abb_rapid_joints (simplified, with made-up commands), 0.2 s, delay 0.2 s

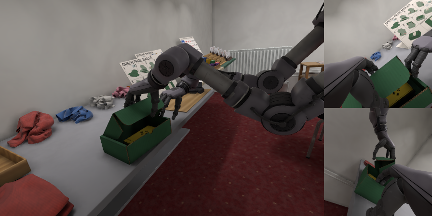R joints 37 -11 71 51 -72 -63, 651 24 839, 22 49 -84, 34 77 54, 71, tips 15 4 124, 24 89 126, 5 90 125, -11 40 66, -27 38 60. L joints 36 -10 91 5 -77 -15, 677 161 922, 24 -8 -97, -92 30 -26, 69, tips 15 -9 124, 25 -93 126, 5 -93 125, -15 -90 121, -37 -89 109. Torso joints 366. Base. Camera 367 690 1150, 39 -85 -36, -92 -38 -11
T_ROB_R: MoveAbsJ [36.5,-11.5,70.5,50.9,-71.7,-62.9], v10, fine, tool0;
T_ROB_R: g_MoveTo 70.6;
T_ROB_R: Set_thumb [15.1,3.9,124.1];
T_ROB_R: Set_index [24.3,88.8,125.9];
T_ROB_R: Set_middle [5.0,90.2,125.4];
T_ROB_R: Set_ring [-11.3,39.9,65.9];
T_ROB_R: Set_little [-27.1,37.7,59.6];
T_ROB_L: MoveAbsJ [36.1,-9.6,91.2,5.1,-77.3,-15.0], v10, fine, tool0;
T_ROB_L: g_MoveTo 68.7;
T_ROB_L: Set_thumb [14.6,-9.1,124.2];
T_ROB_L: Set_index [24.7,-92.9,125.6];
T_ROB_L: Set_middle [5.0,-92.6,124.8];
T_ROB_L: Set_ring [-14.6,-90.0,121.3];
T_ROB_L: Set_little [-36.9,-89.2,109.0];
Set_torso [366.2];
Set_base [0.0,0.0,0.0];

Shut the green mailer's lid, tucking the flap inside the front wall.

T_ROB_R: MoveAbsJ [36.5,-11.8,69.8,49.3,-72.1,-62.4], v40, fine, tool0;
T_ROB_R: g_MoveTo 55.6;
T_ROB_R: Set_thumb [15.0,4.0,124.2];
T_ROB_R: Set_index [24.3,88.3,125.4];
T_ROB_R: Set_middle [5.0,80.6,125.6];
T_ROB_R: Set_ring [-11.3,39.9,66.0];
T_ROB_R: Set_little [-27.1,37.7,58.9];
T_ROB_L: MoveAbsJ [30.9,-8.9,93.5,8.5,-67.2,-16.8], v150, fine, tool0;
T_ROB_L: g_MoveTo 47.2;
T_ROB_L: Set_thumb [15.9,-26.5,122.7];
T_ROB_L: Set_index [24.6,-83.0,125.6];
T_ROB_L: Set_middle [5.0,-85.7,125.0];
T_ROB_L: Set_ring [-14.5,-84.3,122.1];
T_ROB_L: Set_little [-36.5,-85.9,109.3];
Set_base [0.0,-0.1,0.0];
